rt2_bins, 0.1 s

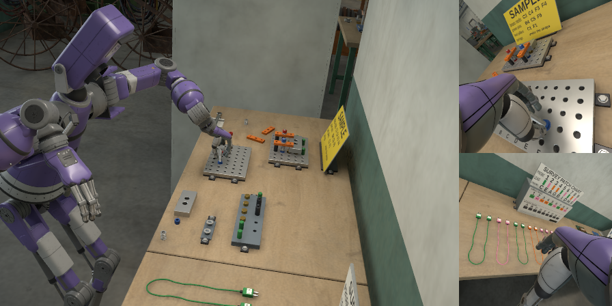R 376 -407 318, 0 0 -100, 92 -38 0, 96, tips 15 -12 123, 21 106 124, 4 106 125, -13 107 122. L 466 394 63, 1 0 -100, -62 -78 0, 27, tips 15 -26 125, 24 -68 126, 6 -68 125, -10 -40 66. Base. Camera 939 -1139 954, -24 84 -48, 95 31 7

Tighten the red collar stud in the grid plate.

0 128 128 128 128 128 128 0 128 128 128 128 128 128 128 128 128 128 128 128 127 130 139 128 128 132 183 128 128 128 128 128 128 128 128 128 128 128 128 128 128 128
